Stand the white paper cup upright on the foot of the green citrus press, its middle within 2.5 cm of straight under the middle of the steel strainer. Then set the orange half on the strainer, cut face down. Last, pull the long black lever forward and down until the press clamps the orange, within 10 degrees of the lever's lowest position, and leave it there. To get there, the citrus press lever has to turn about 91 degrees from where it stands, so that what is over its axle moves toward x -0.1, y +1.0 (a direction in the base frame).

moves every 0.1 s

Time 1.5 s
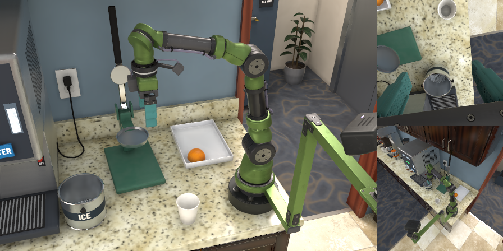C535 R471664496500600500525500403094e543631514

hold
R502505500499502498500
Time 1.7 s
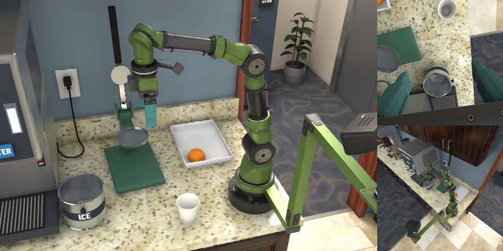C535 R472664496500600500525500403094e543631514

R505513500497505495500
R509521500495509492500
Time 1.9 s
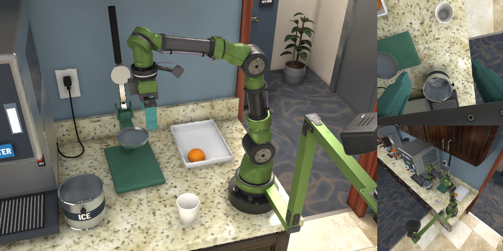C535 R473667496505600497520496402094e543631514

R512526500493511489500
R512528500492512488500
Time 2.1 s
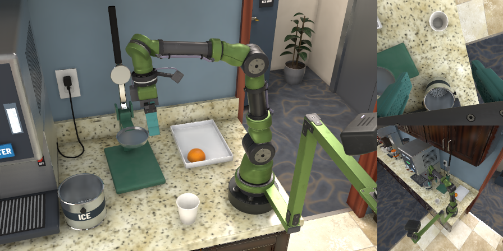C535 R476673496513599491511489401094e544631515

R512528499492513488500
R511526499492513488500
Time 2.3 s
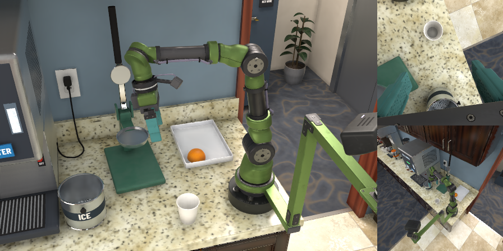C535 R477678496519597485503484401094e543631515

R511525499492513488490
R511524500492513488500
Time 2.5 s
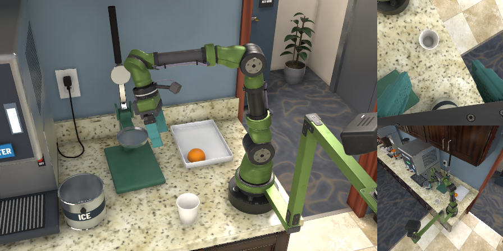C535 R481685496527593475489477403094e543631516

R511523499492513487500
R510523499492513487500
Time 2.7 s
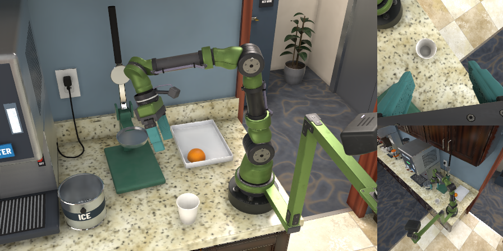C535 R483690496533588467477473406084e542631516

R510523499492513488500
R510522499492512488500
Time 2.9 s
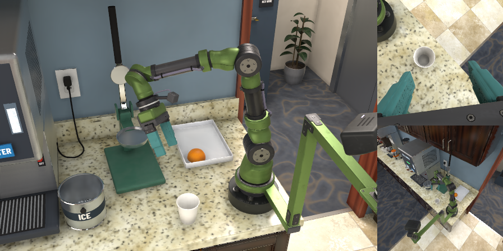C535 R485695495537583458466470411084e540631517

R509521500492512488500
R509521500492513488500
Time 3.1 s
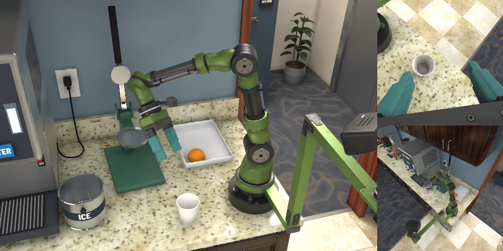C535 R487699495540576450455469417084e538632517

R509521499493513488500
R508521499493513488500
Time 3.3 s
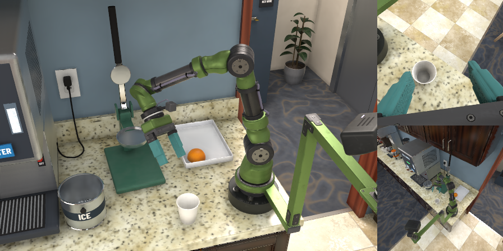C535 R489704495542570442444469423084e536632518

R508521499492513488500
R508521500492513488500
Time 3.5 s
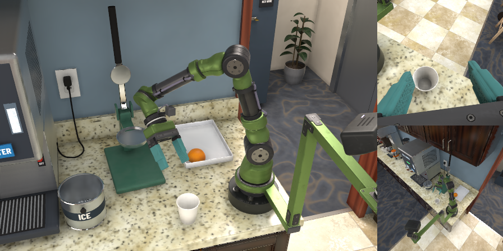C535 R490707495541564435436470429084e533633518

R508520500492512488500
R507520500492512488500
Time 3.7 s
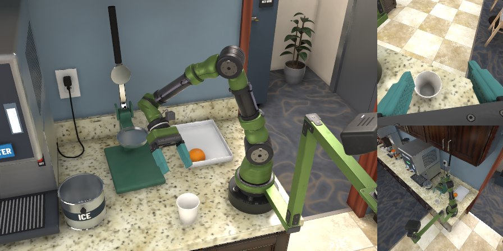C535 R492713495540554426425473439084e529634519

R507520500492512488500
R507520500493513488500
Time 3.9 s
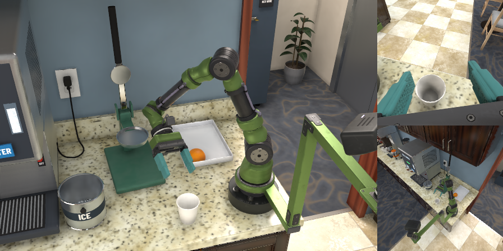C535 R493716495538548421419475446084e525636521

R507521500493513488500
R507521500492513488500
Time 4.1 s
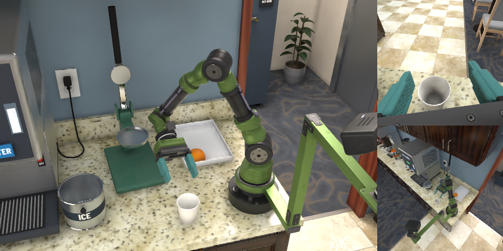C535 R495722495533538414411482458084e520638522

R506520501492513488500
R506520501493512488500
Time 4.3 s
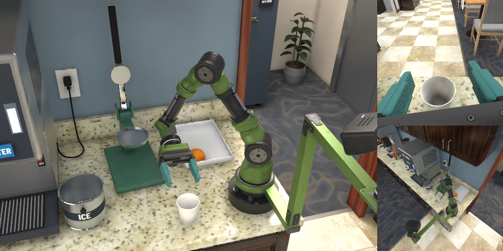C535 R496725495529531410407486466084e515641525

R506520501493512488500
R505518500493511489500
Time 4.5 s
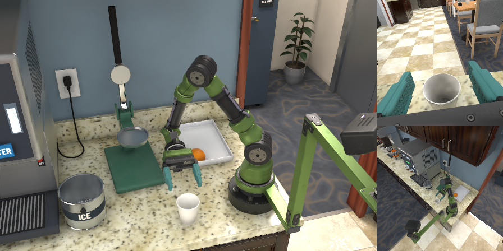C535 R498730495521522405403495477084e509645527

R503514500495508492500
R502508500497505496500
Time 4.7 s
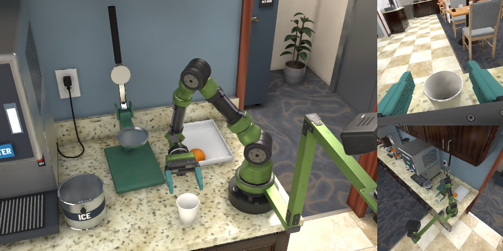C535 R498733495517518403402499482084e505649530

hold
hold
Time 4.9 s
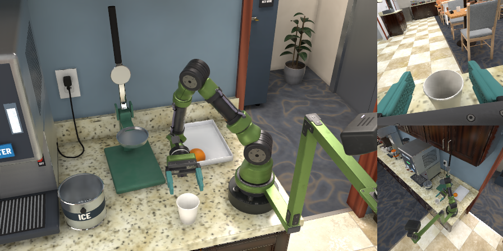C535 R499733495516517403401500484084e504650531

R500502500501500500497
R502510495
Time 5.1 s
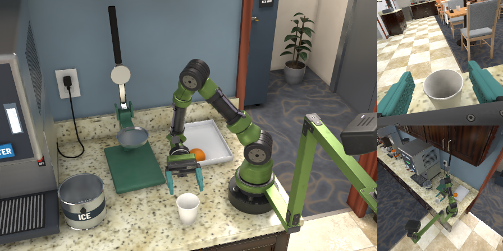C535 R499734495516518403401500484084e504650531

R503520489
R503529483500499500497
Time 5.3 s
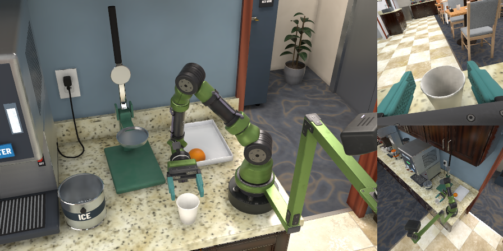C535 R499739492516518403401500483078e501653530

R503533480
R504528481500500500497
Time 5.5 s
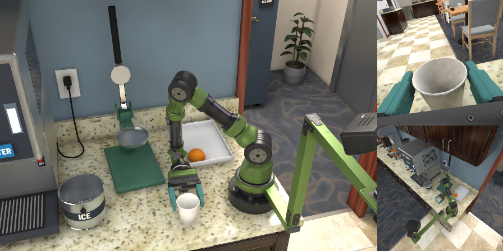C535 R500746488517517403402500483075e496659529

R503518486
R502509492500500500497
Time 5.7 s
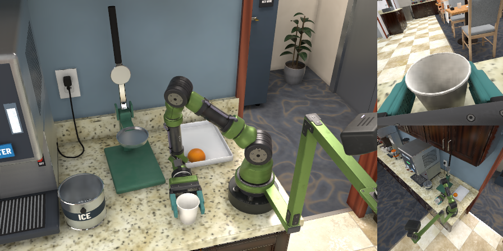C535 R501750485517517403401500483072e492663527

hold
R500500500501500500497
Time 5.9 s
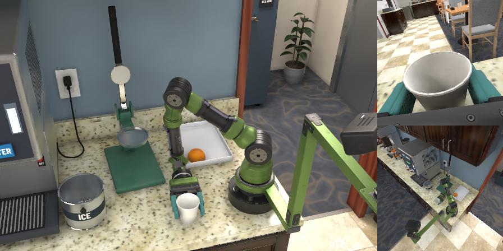C535 R501750485517517403402500483072e492664527

hold
R500500500500500500497
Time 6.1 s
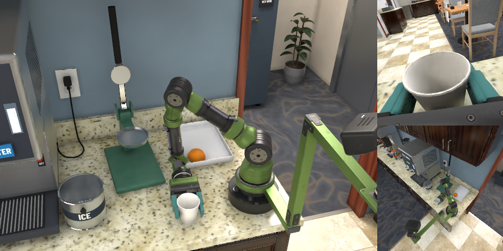C535 R501750485517518403401500483069e492663527

hold
hold
hold
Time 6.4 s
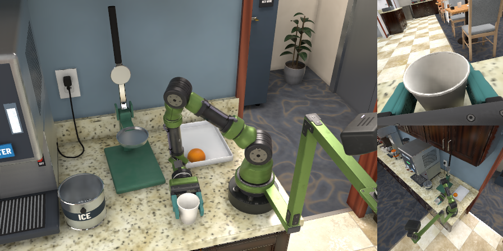C535 R501750485517517403401500483067e492663527

R500500500500500500497
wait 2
R498491502500501500500
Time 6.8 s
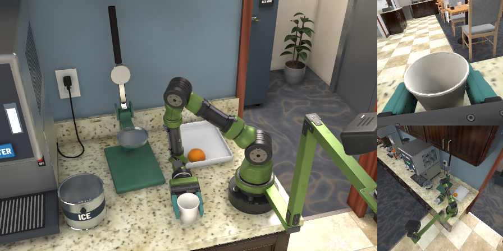C535 R501750485517517403401500483066e492663527

R495482506500503500497
R487478516500508500500
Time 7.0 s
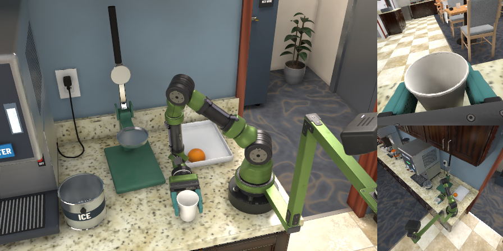C535 R500746486515518403401500485065e495660527

R479479527500513500500
R473484535500516500500e513490516
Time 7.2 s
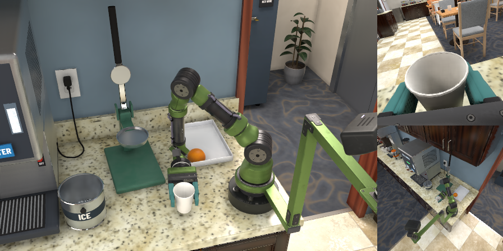C535 R496742491506518402400500494065e499656531

R469490539500518500500
R468494540499518500497
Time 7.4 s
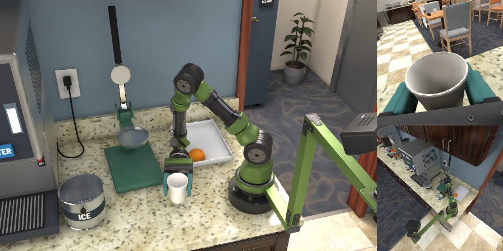C535 R489739500493518402400500507064e501655534

R468495541499518500500
R468497541500518500500
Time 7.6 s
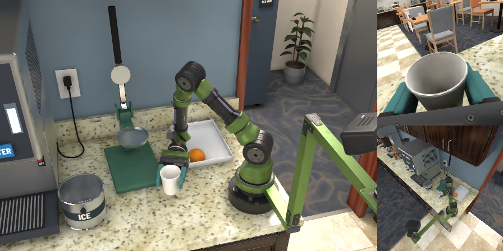C535 R482738509480517404402500520064e502655538

R468498541500519500500
R467500542500519500500
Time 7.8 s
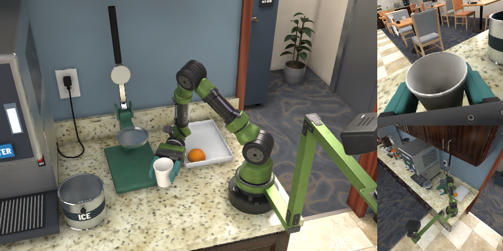C535 R475738517467517407406500534063e502656541

R466502542500519500500
R465505542500518500497
